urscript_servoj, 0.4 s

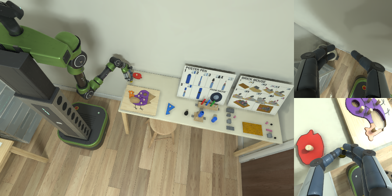R joints 27 -11 114 -22 -69 153, 340 -490 800, -36 -51 -78, -93 25 26, 4, tips 0 -11 145, 12 8 144, -12 12 147. L joints 39 -18 131 34 -90 63, 408 410 871, 48 43 -77, 36 -89 -27, 39, tips 0 29 145, 12 -27 146, -12 -27 146. Torso joints 589. Base. Camera -540 -765 2176, 46 6 -88, 20 -98 4
servoj([0.4660, -0.1966, 1.9890, -0.3784, -1.2069, 2.6619]) # right
rq_move(247) # right
set_thumb([0.000, -0.011, 0.145]) # right
set_index([0.012, 0.008, 0.144]) # right
set_middle([-0.012, 0.012, 0.147]) # right
servoj([0.6760, -0.3149, 2.2878, 0.6009, -1.5791, 1.0930]) # left
rq_move(176) # left
set_thumb([0.000, 0.029, 0.145]) # left
set_index([0.012, -0.027, 0.146]) # left
set_middle([-0.012, -0.027, 0.146]) # left
set_torso([0.589])
set_base([0.000, 0.000, 0.0000])

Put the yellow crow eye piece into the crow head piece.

servoj([0.4678, -0.1896, 2.0354, -0.3708, -1.2558, 2.6405]) # right
rq_move(255) # right
set_thumb([0.000, -0.004, 0.142]) # right
set_index([0.012, 0.007, 0.144]) # right
set_middle([-0.012, 0.001, 0.143]) # right
rq_move(175) # left
set_base([0.000, 0.000, 0.0001])
